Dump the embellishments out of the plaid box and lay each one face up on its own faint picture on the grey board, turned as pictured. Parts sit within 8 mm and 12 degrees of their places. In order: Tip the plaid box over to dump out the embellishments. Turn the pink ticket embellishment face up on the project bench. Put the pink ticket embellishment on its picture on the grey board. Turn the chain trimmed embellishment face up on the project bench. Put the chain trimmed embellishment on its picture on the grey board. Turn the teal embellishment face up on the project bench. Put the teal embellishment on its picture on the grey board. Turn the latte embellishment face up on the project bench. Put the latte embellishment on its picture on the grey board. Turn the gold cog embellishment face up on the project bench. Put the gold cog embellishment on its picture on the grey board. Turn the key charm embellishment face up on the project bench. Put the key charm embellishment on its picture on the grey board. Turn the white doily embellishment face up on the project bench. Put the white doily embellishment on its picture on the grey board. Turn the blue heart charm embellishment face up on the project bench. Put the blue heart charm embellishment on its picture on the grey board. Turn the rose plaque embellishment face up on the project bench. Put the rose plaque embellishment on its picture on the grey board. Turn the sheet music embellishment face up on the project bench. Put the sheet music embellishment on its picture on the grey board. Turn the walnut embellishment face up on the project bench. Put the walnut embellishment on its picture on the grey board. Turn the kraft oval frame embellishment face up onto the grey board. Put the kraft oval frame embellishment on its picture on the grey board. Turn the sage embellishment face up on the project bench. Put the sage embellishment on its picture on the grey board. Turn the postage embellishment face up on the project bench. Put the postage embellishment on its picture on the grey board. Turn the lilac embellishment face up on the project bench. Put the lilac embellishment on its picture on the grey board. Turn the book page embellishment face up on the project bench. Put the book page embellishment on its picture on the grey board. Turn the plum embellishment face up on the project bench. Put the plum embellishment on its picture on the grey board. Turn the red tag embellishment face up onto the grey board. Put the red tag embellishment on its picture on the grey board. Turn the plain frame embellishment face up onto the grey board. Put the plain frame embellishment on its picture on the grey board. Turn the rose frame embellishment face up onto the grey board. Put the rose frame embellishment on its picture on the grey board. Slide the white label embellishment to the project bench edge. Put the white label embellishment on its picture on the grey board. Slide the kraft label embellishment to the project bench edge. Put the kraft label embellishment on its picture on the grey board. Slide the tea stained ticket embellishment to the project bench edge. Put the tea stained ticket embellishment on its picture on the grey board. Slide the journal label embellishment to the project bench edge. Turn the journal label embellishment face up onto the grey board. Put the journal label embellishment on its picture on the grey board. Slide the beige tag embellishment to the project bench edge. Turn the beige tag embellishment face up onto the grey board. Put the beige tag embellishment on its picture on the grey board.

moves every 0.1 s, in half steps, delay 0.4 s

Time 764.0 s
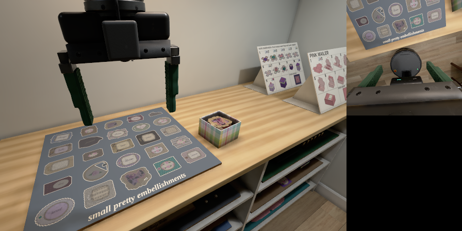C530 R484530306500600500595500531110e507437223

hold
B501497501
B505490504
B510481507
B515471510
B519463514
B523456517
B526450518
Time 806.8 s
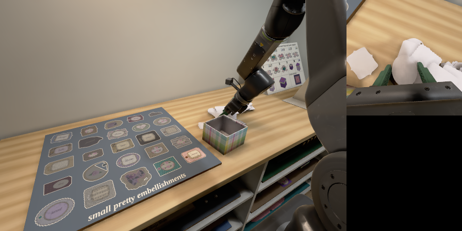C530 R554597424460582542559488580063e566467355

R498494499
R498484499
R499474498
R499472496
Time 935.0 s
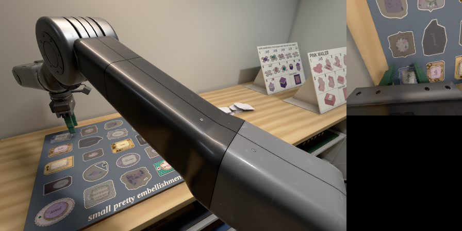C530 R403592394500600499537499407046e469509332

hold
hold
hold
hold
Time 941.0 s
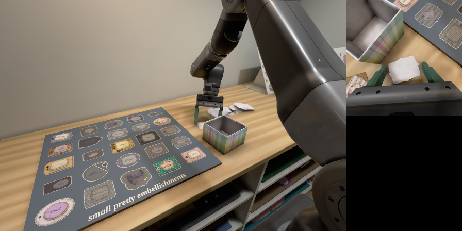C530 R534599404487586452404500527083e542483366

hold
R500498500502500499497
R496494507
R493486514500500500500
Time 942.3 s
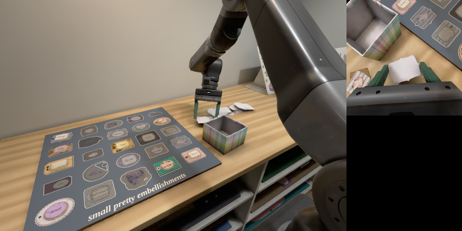C530 R532594407487587452404500527078e542482365

R494470524533504491500
R491472537550506485500
R489478544557508481500
R489484544559508480500
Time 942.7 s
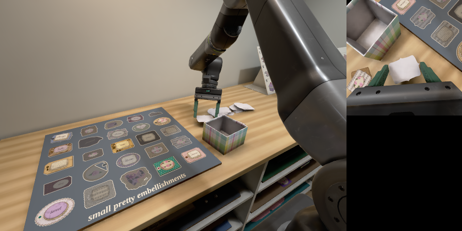C530 R532591408487588455404500527078e542480364

R492490546558508478500
R492492546556508479500
R490494542553508480500
R491494537549506481500
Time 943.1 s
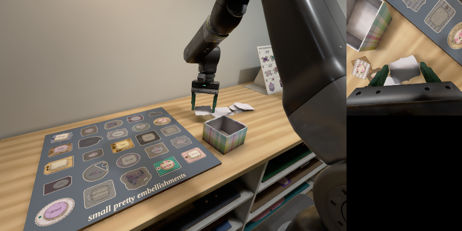C530 R530586417497599490405500532079e539469353

R491496536545506482500
R492498531541506483500
R491500529540504485500
R494502531539504483500
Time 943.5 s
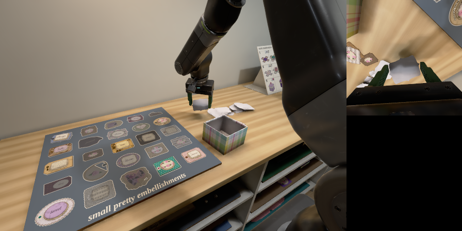C530 R529585427513594530408501538079e534464346

R493502535542506480500
R490502540548506477500
R489504544553506475500
R489512542552506476500
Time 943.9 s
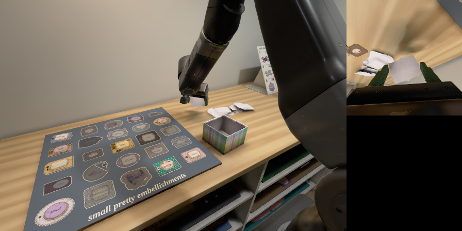C530 R527584435528576559409501543079e531468349

R491526536544504478500
R494536524533504483500
R496532507516502491500
R498520494505500497516
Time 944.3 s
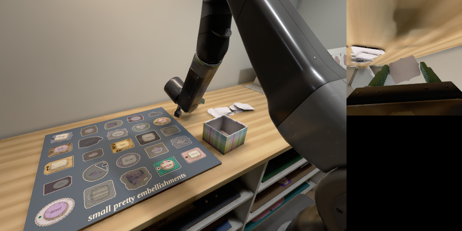C530 R524586444543543579412500547079e524483359

R500508494
hold
hold
hold
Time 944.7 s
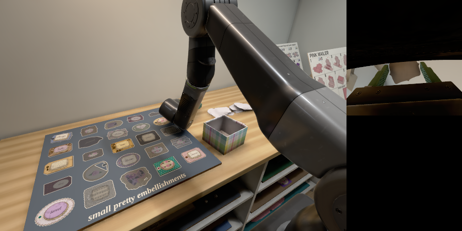C530 R523593447547527584413500549079e519496365

hold
R501496498497500503500
R502488499486502508500
R501484498473504515497
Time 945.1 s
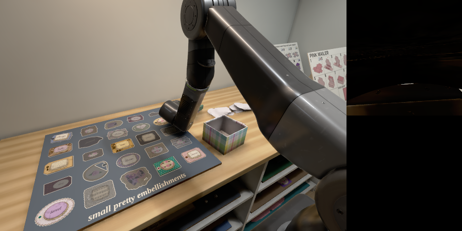C530 R523594447547527584413500549095e519496366

R498486494461510525500
R497492490454518529500
R495496489456526530497
R495502489461536531500
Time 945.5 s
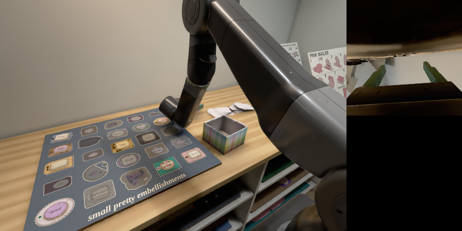C530 R523592447547535581413500550095e520493364

R495506489466546534497
R495506489468556535500
R497506488474566534497
R497506488482572534500
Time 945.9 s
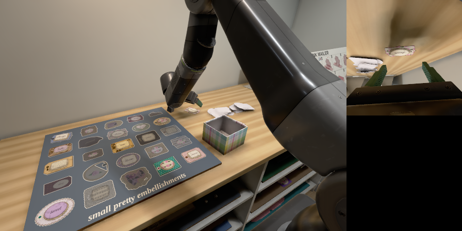C530 R522591446546572553425500566089e520483357

R497506490488576532497
R498504492492578531500
R498506492498580532497
R500502494504580532500
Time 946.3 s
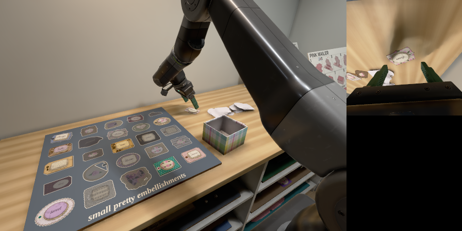C530 R521592444541589520458499591083e519487360

R500502492508578531497
R498502494512574528500
R498502494512560522497
R499502496508540514500
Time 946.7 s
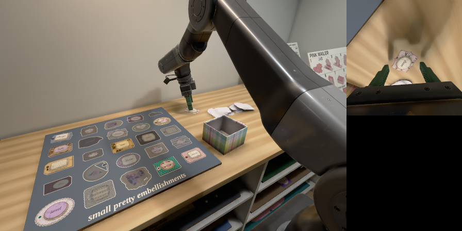C530 R520594443519598496525499597077e526491366

R499500498504520507497
hold
R499498498500500500497
hold
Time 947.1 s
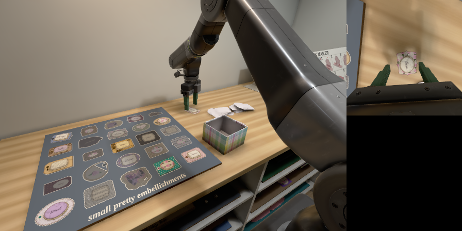C530 R520594442501600499565500576071e531486365

R499498498502500499497
hold
R504502499500496500497
R510508499500492500500
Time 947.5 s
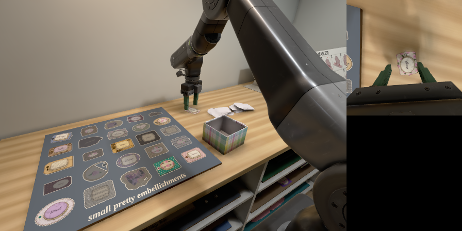C530 R520595442500600499567500574065e531486365

R515516500500490500497
R511520501500492500500
R506518500500494500497
R502512499
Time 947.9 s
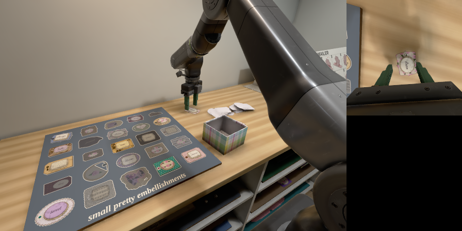C530 R521596442500600500565500576059e532486365

hold
R499500498
R499500498500500500497
hold
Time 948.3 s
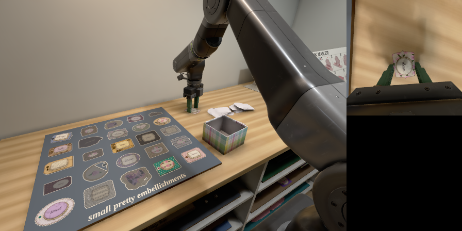C530 R523600443500600500561500579053e532489367

R499500498500500500497
hold
R499500498500500500497
hold
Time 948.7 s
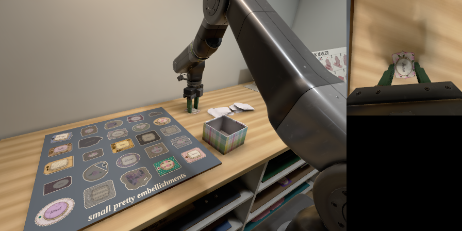C530 R523600443500600500561500579049e532489367

R499500496500500500497
hold
R501500498500500500497
hold
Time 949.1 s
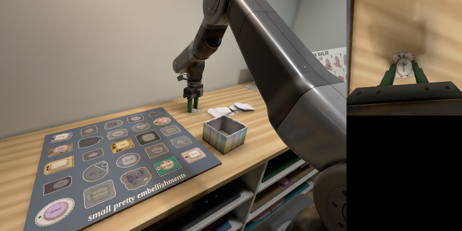C530 R522600443500600500561500579043e532489367

R501498498
R501490498
R499478498500500500497
R499472498
R499474498
R499484498
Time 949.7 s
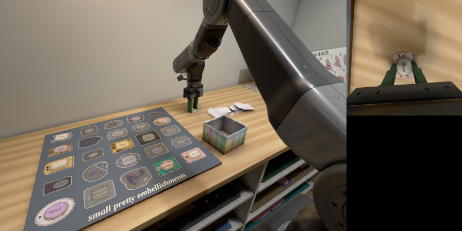C530 R522600442500600500561500579039e532488366

hold
hold
R492490492500496500500
R477480483500492500500
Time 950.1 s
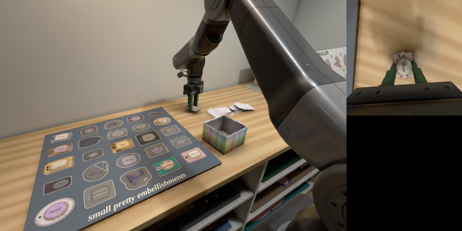C530 R522595442500600500561500579039e533486365

R449476466502482499500
R424480448500472500500
R406484436500466500500
R400490434500464500500
